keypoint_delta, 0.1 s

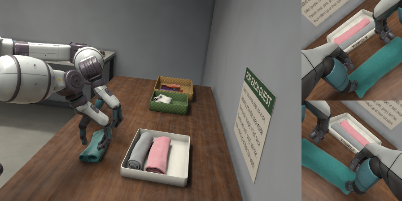R -175 531 970, -14 99 1, 99 13 1, 38, tips 22 29 153, 30 88 154, 6 88 154. L -155 530 1145, -13 99 1, -96 -13 23, 38, tips 21 -29 153, 30 -87 155, 6 -89 154. Base. Camera 1402, 3 33 94, 100 -9 0

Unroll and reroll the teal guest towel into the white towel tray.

R511506498503500500493500503t499500500i501500500m500499500 L507506499503500497495500502t500501500i500500499m500499500 B500500500
